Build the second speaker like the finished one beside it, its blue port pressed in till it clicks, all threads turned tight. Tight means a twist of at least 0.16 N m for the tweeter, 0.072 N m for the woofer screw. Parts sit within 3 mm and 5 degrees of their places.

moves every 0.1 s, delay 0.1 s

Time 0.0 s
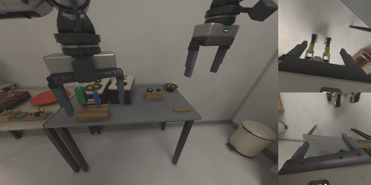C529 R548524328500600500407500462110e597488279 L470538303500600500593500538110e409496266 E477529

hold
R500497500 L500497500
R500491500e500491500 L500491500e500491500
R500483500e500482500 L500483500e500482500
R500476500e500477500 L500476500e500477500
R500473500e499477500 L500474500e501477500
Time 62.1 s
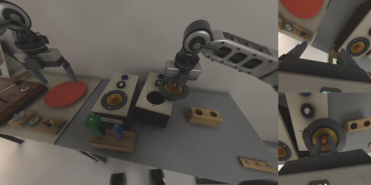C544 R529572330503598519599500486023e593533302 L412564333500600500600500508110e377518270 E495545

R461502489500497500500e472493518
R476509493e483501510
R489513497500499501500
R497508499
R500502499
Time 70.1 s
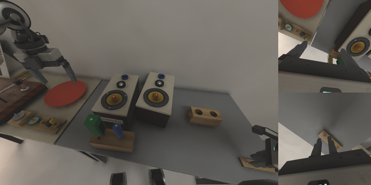C544 R613619271500600500569500573021e620519215 L413564333500600500600500508110e378518271 E495545

R500512500
R500506500
hold
hold
R500500500500500500479
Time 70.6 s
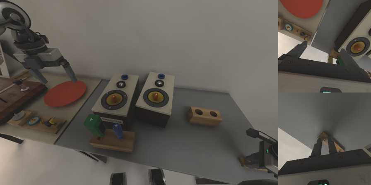C544 R613625270500600500569500573021e621520218 L413564333500600500600500508110e378518270 E495545

hold
hold
hold
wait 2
R500490500
R499481501
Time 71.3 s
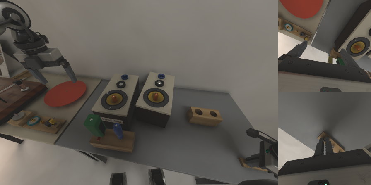C544 R613623270500600500569500573008e620519217 L412564333500600500600500508110e377518270 E495545

R493479506
R484482514
R474482523
R467481528e508513518
R462481530
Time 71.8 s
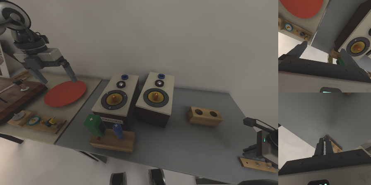C544 R603613279500600500569500573008e622521220 L413564333500600500600500508110e378518270 E495545

R461482530
R460483529
R459482528
R458482527
R458482526
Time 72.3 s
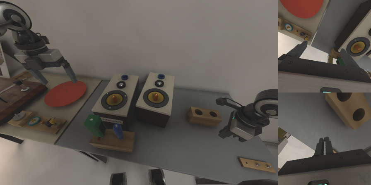C544 R581603295501600500569500573008e625530242 L413564333500600500600500508110e377518270 E495545

R457483525
R457483524
R456483522
R455482521e481505554
R454483520e476503553
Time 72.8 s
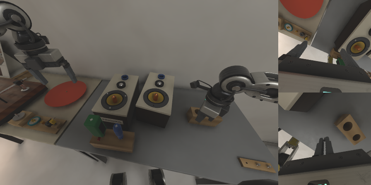C544 R559594307500600500569500573008e621536265 L412564333500600500600500508110e377518270 E495545

R454483520
R453484518
R453484517
R452484516
R452486514
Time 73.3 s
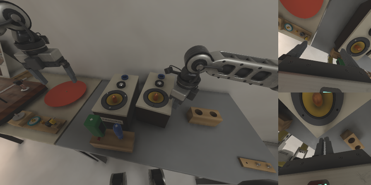C544 R534585317501600500569500573008e605537292 L413564333500600500600500508110e377518270 E495545

R455488512
R460492510e464495523
R472500507e476497514
R485508504
hold
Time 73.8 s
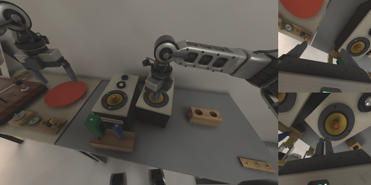C544 R514582322501600500569500573008e584535308 L413564333500600500600500508110e378518270 E495545

R499503500
hold
R500500500
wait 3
R501506500499500502500
R501512499499500503500
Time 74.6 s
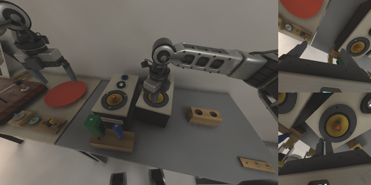C544 R514583323500600500569500573008e584536308 L413564333500600500600500508110e378518270 E495545

R500513499
R500510499
R500507500
R500507500
R500506500
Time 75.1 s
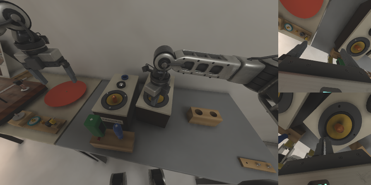C544 R514588322498600499569502573008e585539307 L413564333500600500600500508110e378518270 E495545

R500505500
R500503500
R500502500
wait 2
R500502500499500500514
hold
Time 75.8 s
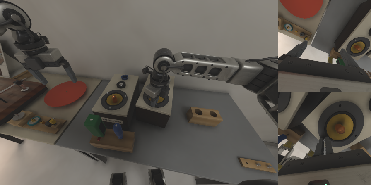C544 R514590322498600499569502573008e585540307 L413564333500600500600500508110e378518271 E495545

hold
hold
hold
hold
R501489500
R504479499501499500500
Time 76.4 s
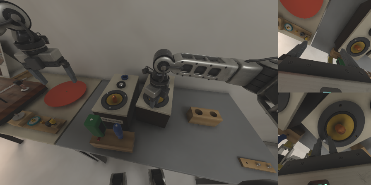C544 R514590322498600498569503573022e585539307 L412564333500600500600500508110e377518270 E495545

R516478496
R529482493500498500500
R542490490
R549499487500498500500
R552506485500497500500
